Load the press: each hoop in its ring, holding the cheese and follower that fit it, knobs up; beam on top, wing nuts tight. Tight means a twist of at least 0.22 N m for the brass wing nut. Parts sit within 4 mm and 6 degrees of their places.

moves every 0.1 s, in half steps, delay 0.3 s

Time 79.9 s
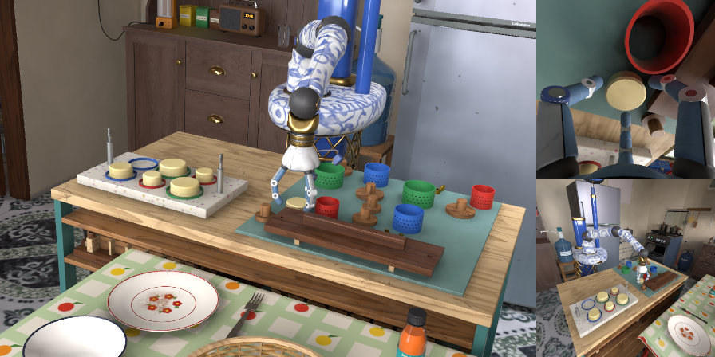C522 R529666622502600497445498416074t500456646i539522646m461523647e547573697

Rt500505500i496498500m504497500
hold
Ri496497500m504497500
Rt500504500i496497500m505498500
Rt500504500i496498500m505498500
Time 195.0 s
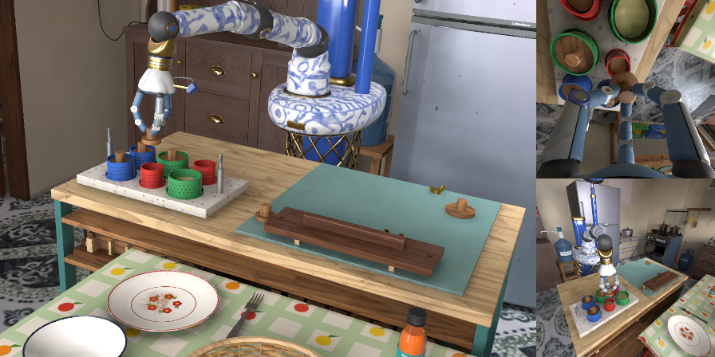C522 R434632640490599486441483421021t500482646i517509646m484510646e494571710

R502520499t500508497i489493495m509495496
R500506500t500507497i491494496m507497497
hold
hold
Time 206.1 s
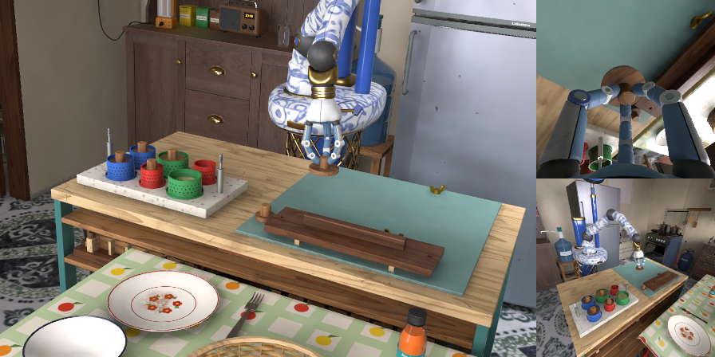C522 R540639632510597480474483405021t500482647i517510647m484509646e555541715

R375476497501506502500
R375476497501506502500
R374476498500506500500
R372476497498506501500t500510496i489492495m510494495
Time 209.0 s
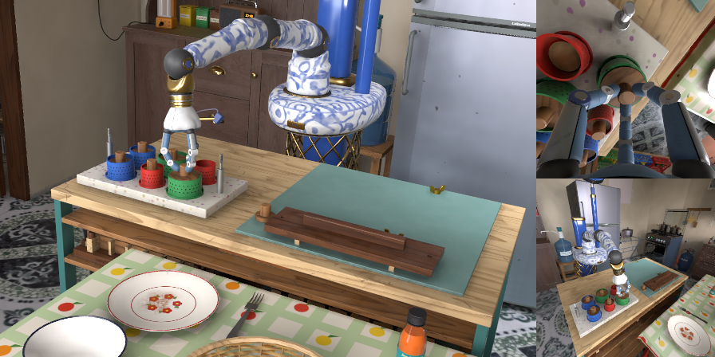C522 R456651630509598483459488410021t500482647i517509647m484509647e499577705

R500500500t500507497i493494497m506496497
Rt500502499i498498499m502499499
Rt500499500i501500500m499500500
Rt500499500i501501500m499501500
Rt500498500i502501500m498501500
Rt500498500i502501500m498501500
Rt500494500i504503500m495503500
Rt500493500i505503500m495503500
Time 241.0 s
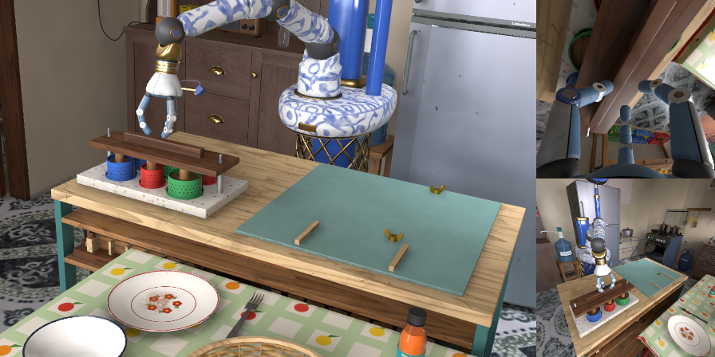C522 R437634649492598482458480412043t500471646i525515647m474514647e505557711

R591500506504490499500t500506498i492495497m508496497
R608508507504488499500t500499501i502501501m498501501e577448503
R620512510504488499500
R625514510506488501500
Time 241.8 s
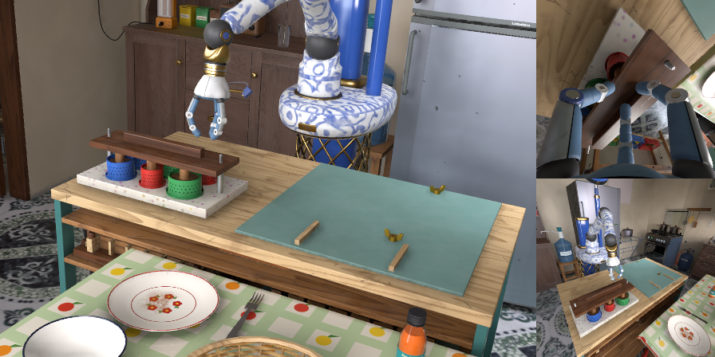C522 R472635652493598484468482407036t500474647i522513646m477513647e529538713

R625516510506486498500e565484514
R624516508504486499500
R624514508504486499500
R625514510506486498500
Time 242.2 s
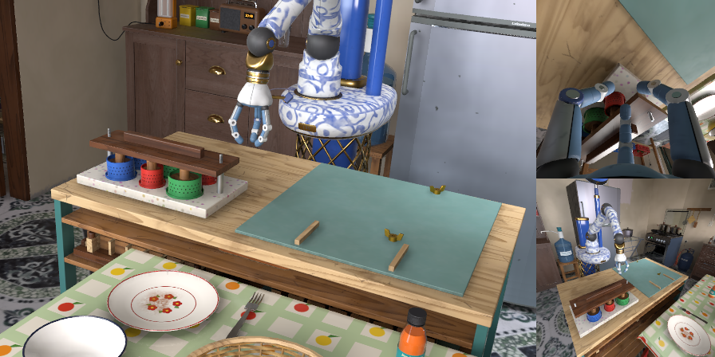C522 R499638655495599487478486403037t500473647i523514647m477513647e543531718

R622514509506486498500
R624514508504488499500
R624514508504488499500
R625516510504486499500e558508511
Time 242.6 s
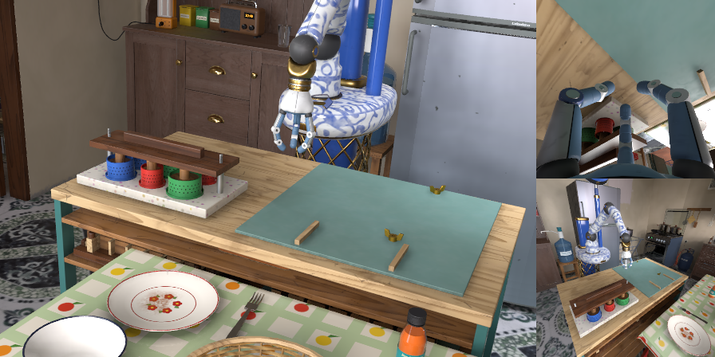C522 R527642657496599490489489401037t500473647i523514647m477513647e556529721

R624516508504486499500e560512510
R624516508503486498500e554514509
R624514508503486498500
R623514511503486498500
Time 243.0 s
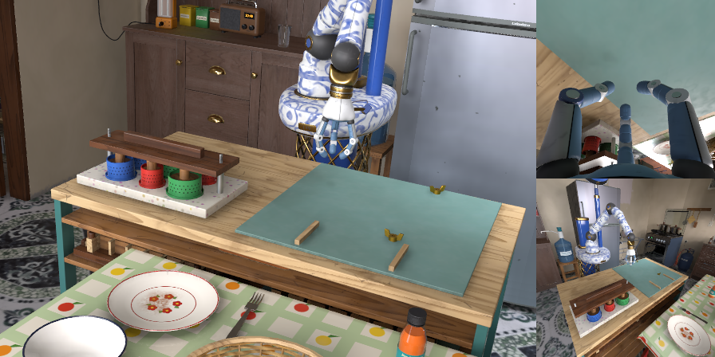C522 R555645659497600493499493400037t500473647i523514647m477513647e569529724

R625514510503486498500
R624516508503486498500
R623516507503486498500
R617516508503488498500
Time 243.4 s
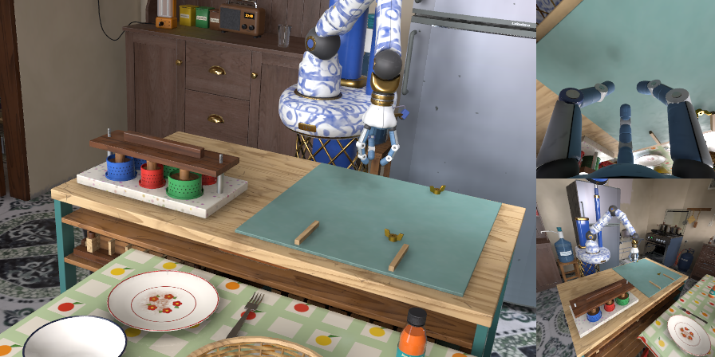C522 R583649661498600495509495401037t500473647i523514647m477513647e581533726

R609518508503488498500
R591526506503490498500e542542498
R571532505502492496500
R544534504501494497500
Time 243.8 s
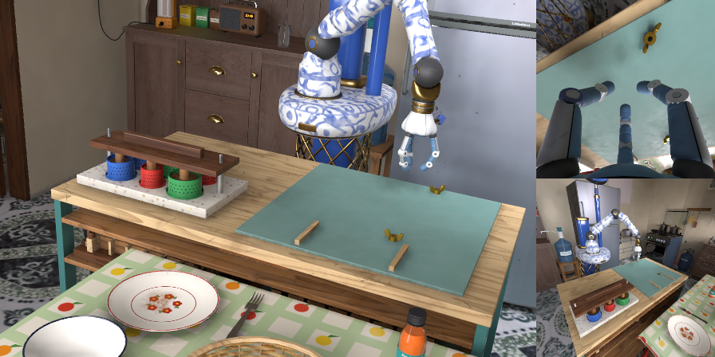C522 R610652664499600498519498402037t500473647i523514647m477513647e592540727

R520530501
R507518500
R500508500
hold
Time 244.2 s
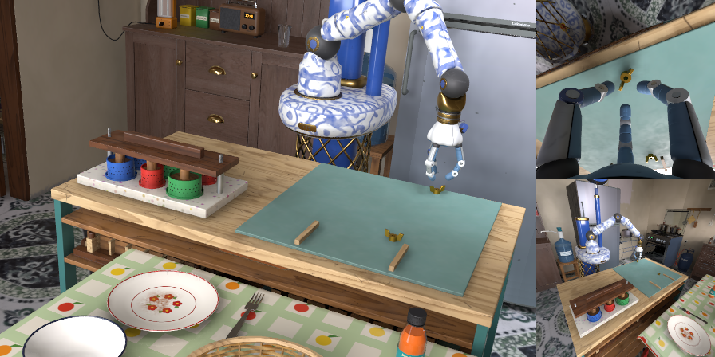C522 R626659665500600500525500403037t500473647i523514647m477513647e599549726

R500500500
hold
hold
hold
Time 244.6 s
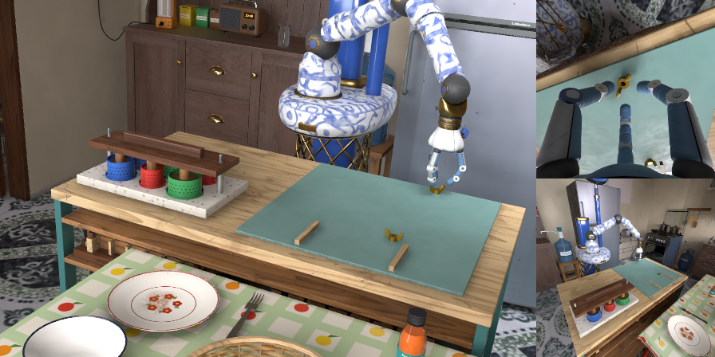C522 R627662665500600500526500403037t500473647i523514647m477513647e600551725

R498518504500496500500
R499536506500494500500
R501538504
R499530503
R497516499
hold
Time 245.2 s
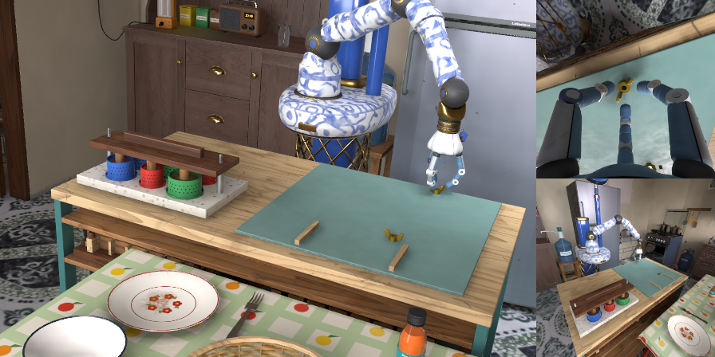C522 R627666666500600500528500404037t500473647i523514647m477513647e601553724

hold
R498500501m500501500
hold
R500498500m499501500
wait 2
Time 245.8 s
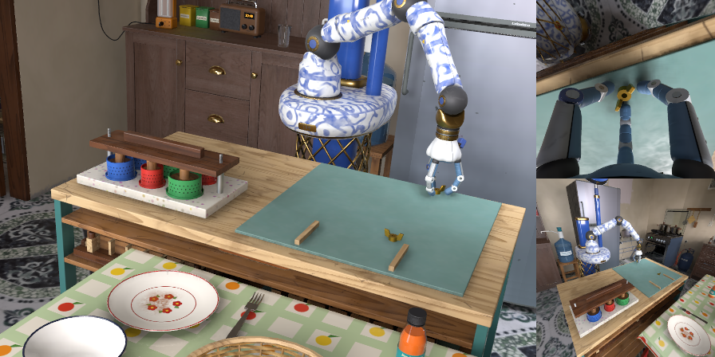C522 R627670666500600500528500404038t500473647i523514647m477513646e601554723

hold
Rt500505500i496497500m504497500
hold
Rt500505500i496497500
Rt500505500i495498500m504498500
Rt500505500i495498500m504498500
Rt500505500i495498500m504498500
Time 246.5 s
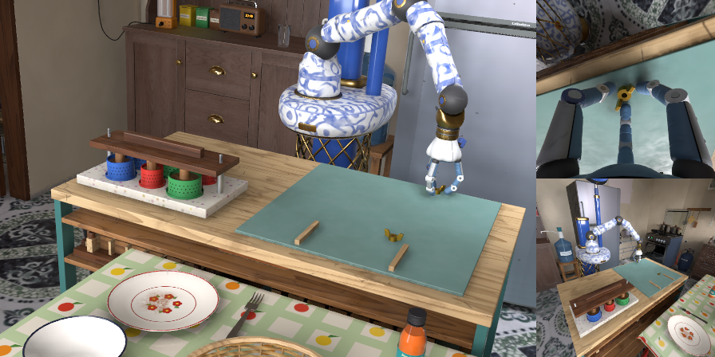C522 R627669666500600500528500404032t500477647i521512647m478512647e601554723

Rt500506500i495497500m504498500
Rt500501500i495497500m504497500
Ri500499500m505497500
Rm505496499
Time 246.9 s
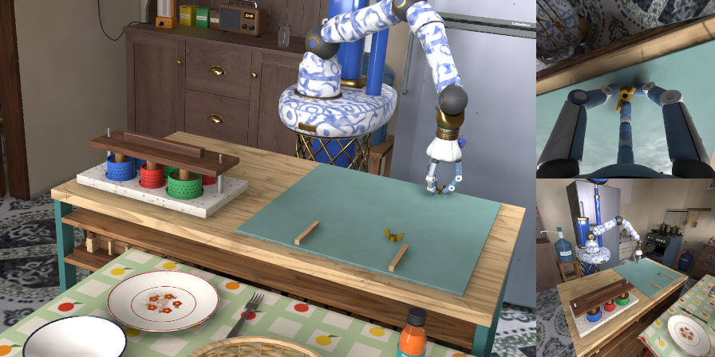C522 R627669666500600500528500404022t500482647i516510647m483510647e601554723

Rt500503499i497497499m502499499
Rt500507497i492495496m505497497
Rt500510496i489494495m507496496
Rm507495496
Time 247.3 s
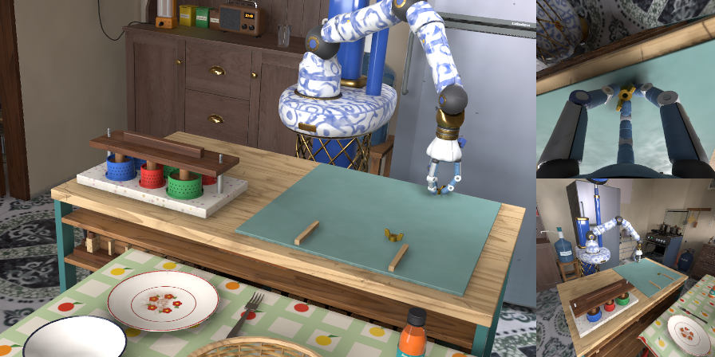C522 R627669666500600500528500404019t500482647i515509647m486509647e601554723

R492492498m507495496
R478478496i491493496
R453468488m508494496
R426468483i491493495
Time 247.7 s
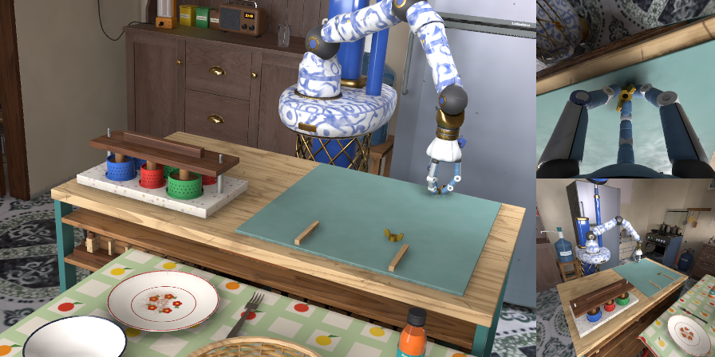C522 R627669666500600500528500404016t500484647i513509647m486509647e601554723

R402470479
R387470475m508494495e449466486
R378470473t500509496i491493495m509494495
R377472475
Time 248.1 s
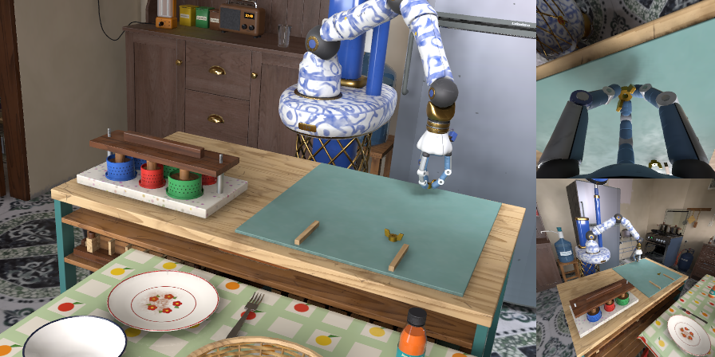C522 R617664663500600500528500404016t500484647i513509647m486509647e595548722

R376472473
R377470472501502502500i491492494
R378470473
R377472472
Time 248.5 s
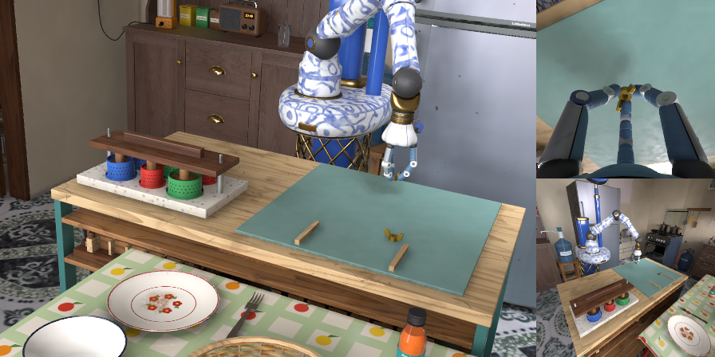C522 R591657658501600499528499404016t500484647i513508647m486508646e583541719

R377472472t500510496m509493495
R377470472i490493495e446500484
R378470473e447506483
R378472473e442510481
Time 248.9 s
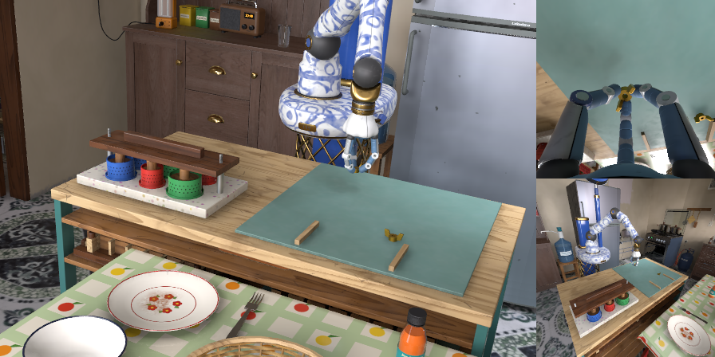C522 R563651651500600500527500404016t500483647i513508647m486508646e568538715

R376472473e439514481
R376472473e438518479
R378472473500502500500t500510495i490492494e437524478
R377470472e435532479
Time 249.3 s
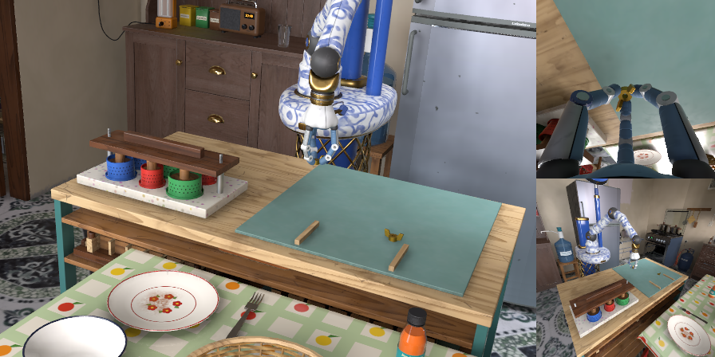C522 R536645645500600500527500404016t500484647i513508647m486508646e555538711

R380472472
R384474475
R396476478
R412480480
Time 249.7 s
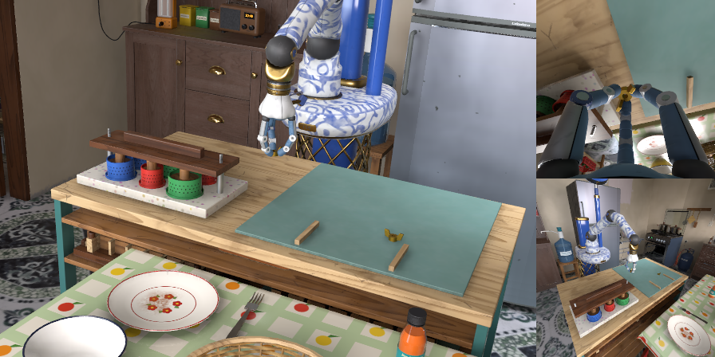C522 R509638639500600500527500404016t500484647i513508647m486508646e541544706

R431484484
R451488488
R471492493
R486496497
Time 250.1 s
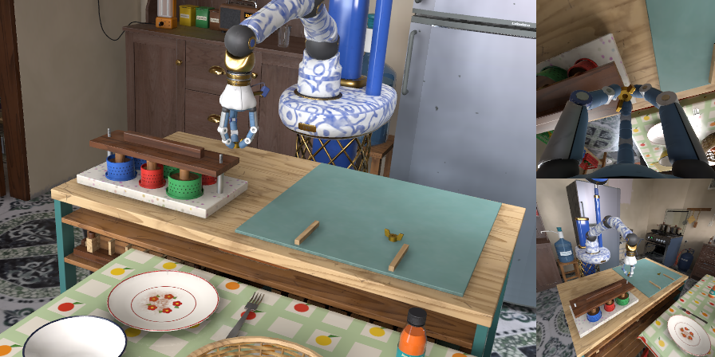C522 R486633634500600501527500404016t500484647i513508647m486508646e526555702

hold
hold
hold
hold
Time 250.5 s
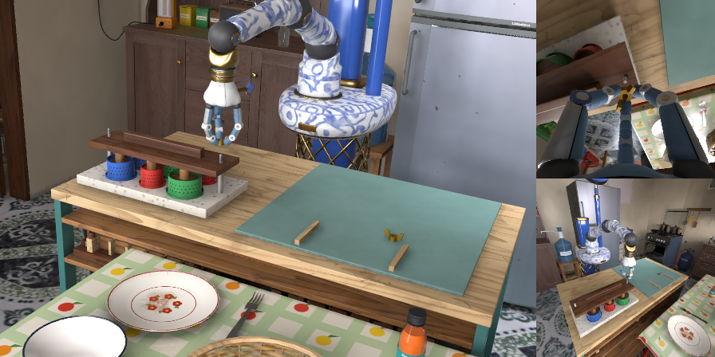C522 R478631632500600500527500404016t500484647i513508647m486508646e519561701

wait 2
R501510502502500499500
R504520502i490491494m509492495
R504526502504502499500
R504526502
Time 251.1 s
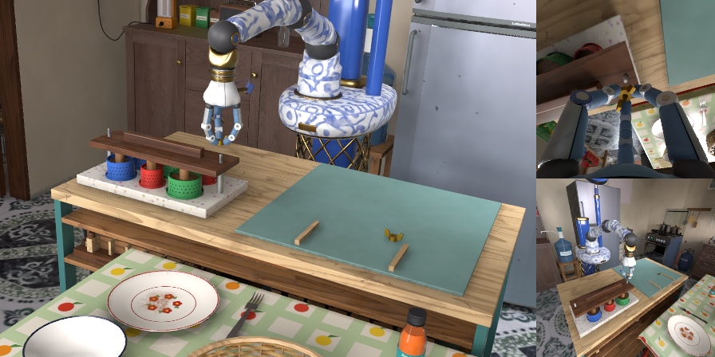C522 R478631632500600500527500404016t500484647i513508647m486508646e519561701

R500522500
R500518500
R500512500
hold
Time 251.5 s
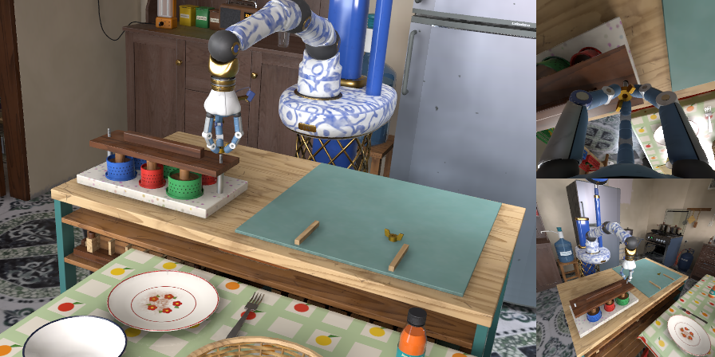C522 R479637632500600503526502403016t500483647i513508647m486508646e519563700

hold
hold
R500508500
R500514500
R500516500
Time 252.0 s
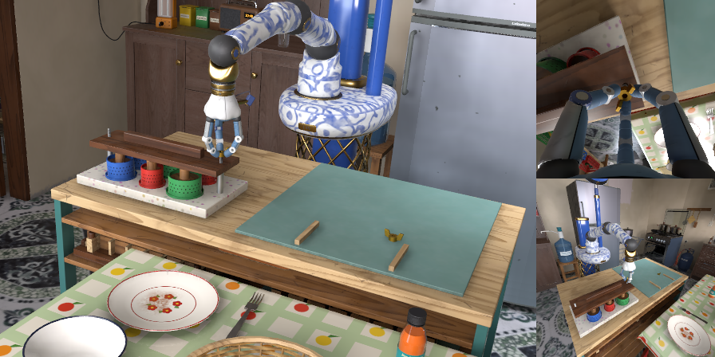C522 R479639632501600502526502403016t500483647i513508647m486508646e519564700

R500514500
hold
hold
R501498502t500509497i493494496m506495497
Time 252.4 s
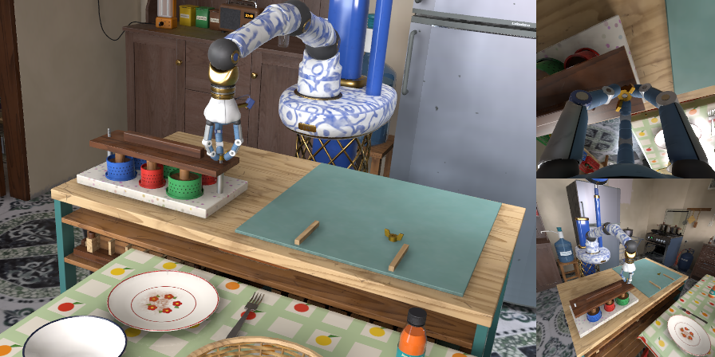C522 R479642632501600503526502403016t500483647i513507647m486508646e519565700

R502494503t500503499i497498499m502498499
R502492503498500501500t500499500i501500500m499500500
R503490505t500498500
R506488506t500498499i502500499m499500499
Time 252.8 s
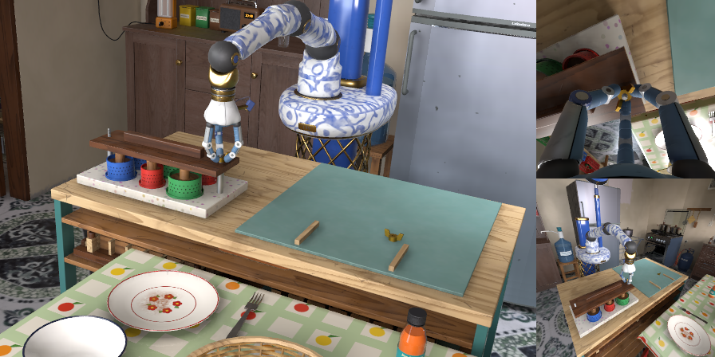C522 R479643632500600502526502403016t500483647i513507647m486508646e519565700

R507490507t500497500i503500500m499500499
R507492507497500499500t500495500i507502500m497501499
R506494508t500490500i513505500m491505499
R506492508t500486499i519508498m486508498
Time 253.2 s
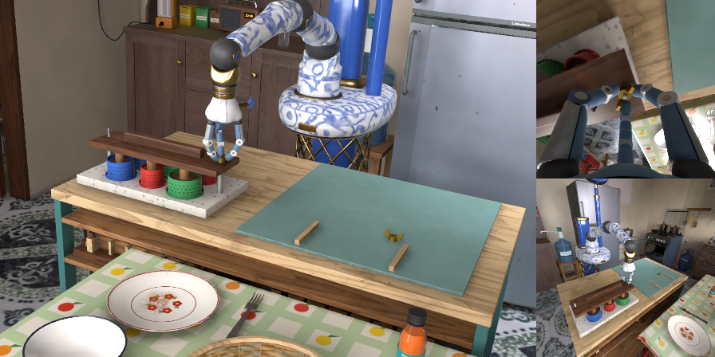C522 R479641633500600502526501403021t500481647i514509647m483510648e521562700

R506494508t500488499i518508498m484509498
R498496516t500492500i508505500
R493498522i501502500m496502500
R493498526i498500501m501499501
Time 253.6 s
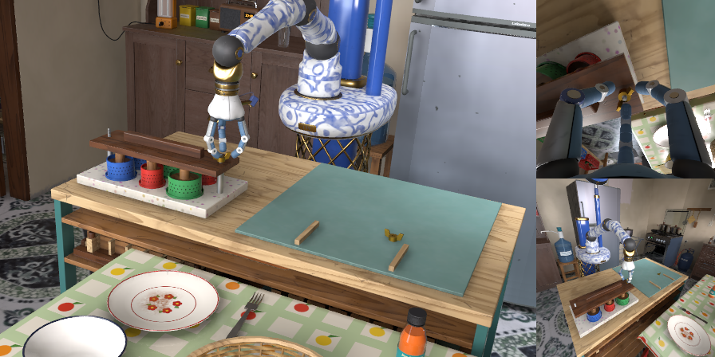C522 R481640634500600500526500403040t500472647i524514647m476514646e522558702

R496500527500502500500m503496502
R505500525m503494502
R512500525m503494501
R519500521m504493500e523478506
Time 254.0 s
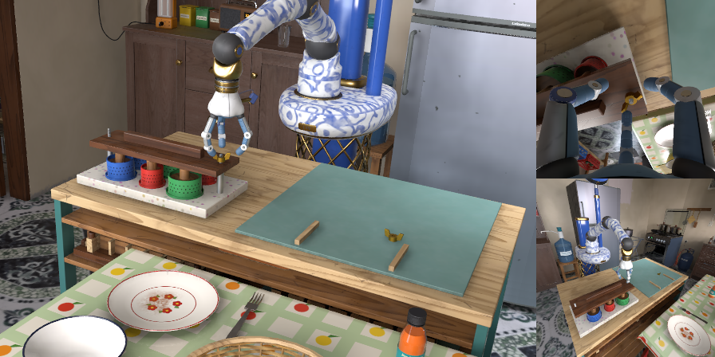C522 R480639638500600500526500403060t500464647i532519646m466522646e523554704

R524500515m505494499
R526500509
R526500502500502500500m506497498
R527498494
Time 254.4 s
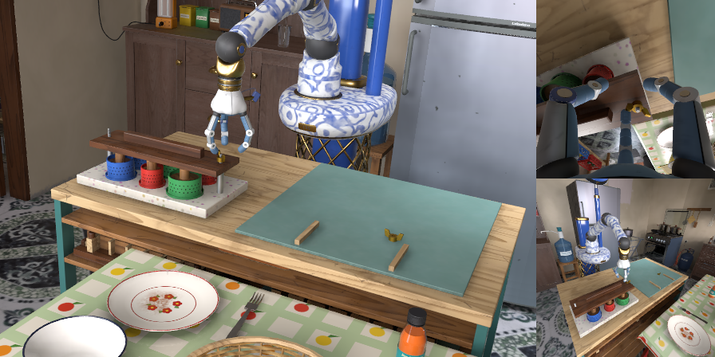C522 R482639644500600500525500403059t500464647i532518647m466519648e526548706

R527498487m505499498
R521500481m505501499
R514500478m503502499
R508500476m502504500
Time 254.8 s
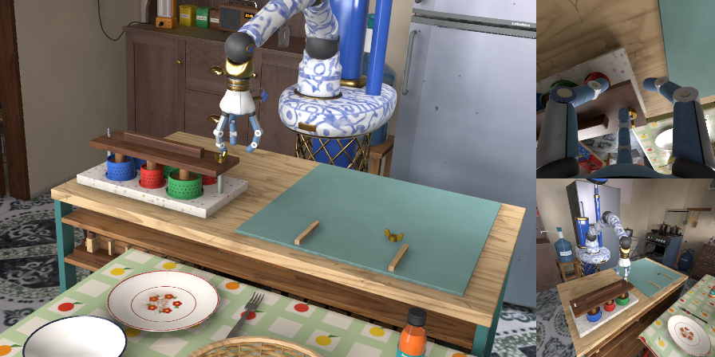C522 R488639644500600500524500403056t500464647i532518647m468515647e530546706

R501500473m500505500
R494502473500500500500m499506501
R489502476m498506501
R482502481m496506502
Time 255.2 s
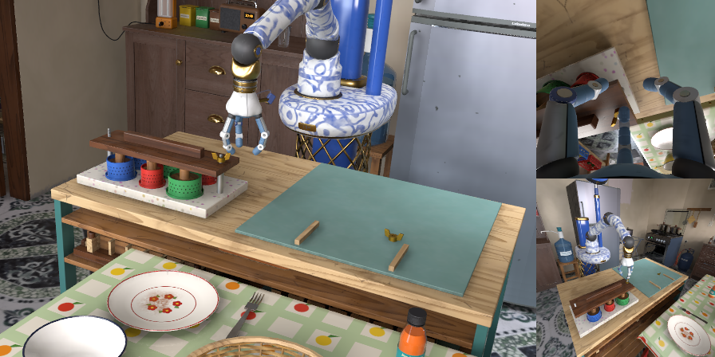C522 R491639640500600500524500403053t500464647i532518647m473513645e531548705

R476502485m495505502
R473502492500502500500m494505502
R473502499m493504502
R473502506m492503502
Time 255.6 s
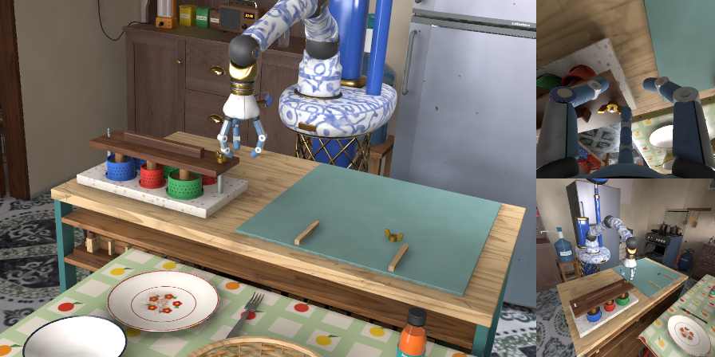C522 R489639635500600500524500403053t500464647i532518647m474517645e529554702

R475500512
R478500517m493501501
R485500520m494499500
R491500516m495498500
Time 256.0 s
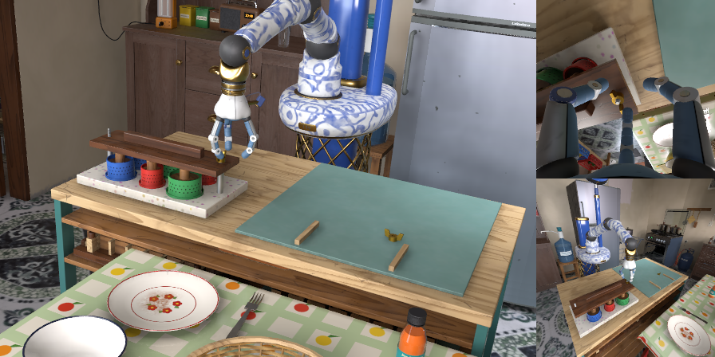C522 R484639634500600500523500403056t500464647i532518647m471520647e525557701

Rm497496500
Rm499495500
Rm500495500
Rm501495499
